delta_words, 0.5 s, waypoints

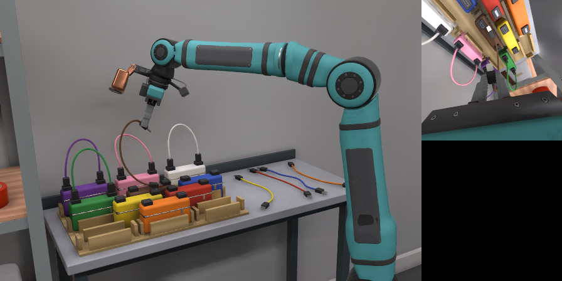R -214 340 1446, -37 93 -2, 9 1 -100, 19. Base. Camera 645, -1 27 96, 100 3 0

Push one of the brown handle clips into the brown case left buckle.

R left 35 down 64 near 13 tipaway 5 cw 46 tipleft 12 close 19 B500500500
